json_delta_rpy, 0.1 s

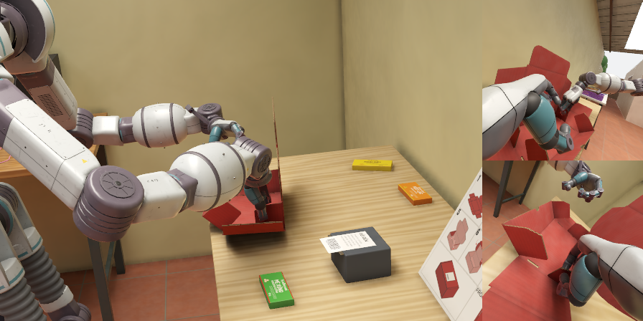R 650 42 42, 18 1 -98, 3 100 2, 0, tips 24 47 132, 28 65 135, 9 55 78. L 542 256 150, -20 -85 -49, -81 42 -41, 32, tips 24 -22 136, 24 -94 138, 9 -54 93. Base. Camera 641 -1610 823, -2 94 -35, 100 -1 -8

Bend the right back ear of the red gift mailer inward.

{"left": {"position": {"x": -0.9, "y": 3.3, "z": 0.6}, "rotation": {"roll": -2.5, "pitch": 2.1, "yaw": 2.3}}}
